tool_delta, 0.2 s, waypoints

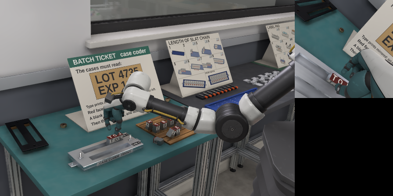R -97 564 1056, -1 100 -1, -69 0 72, 13, tips 15 27 124, 15 67 125, 6 43 72, -10 41 65, -22 39 59. Base. Camera 637, 2 38 92, 100 -5 0

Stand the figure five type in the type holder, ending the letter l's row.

R465482490503511453501t500500500i500500500m500500501r500500500l500500500 B500499501
